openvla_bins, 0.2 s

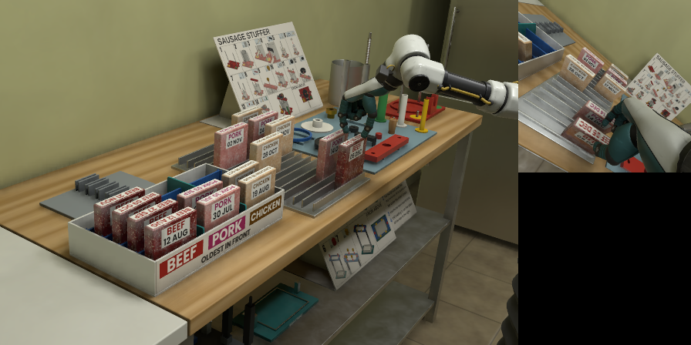R 227 -101 1542, -6 92 38, -82 -26 51, 19, tips 15 23 124, 15 71 126, 7 43 74, -10 40 66, -21 39 60. Base. Camera 638, 6 -92 -39

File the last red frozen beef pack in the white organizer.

127 139 132 128 128 128 30 128 132 128 128 123 128 128 128 128 128 128 128 128 128 128 128 128 128
